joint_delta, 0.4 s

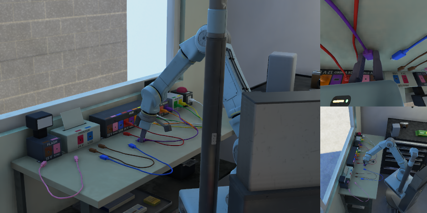R joints -14 34 25 111 -20 30 -33, 476 301 15, 9 24 -97, -94 34 0, 20. Torso joints 403. Base. Camera -1134 526 651, 94 -17 -29, -18 -98 1

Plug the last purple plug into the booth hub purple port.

R502485502499505514503481 B500500500
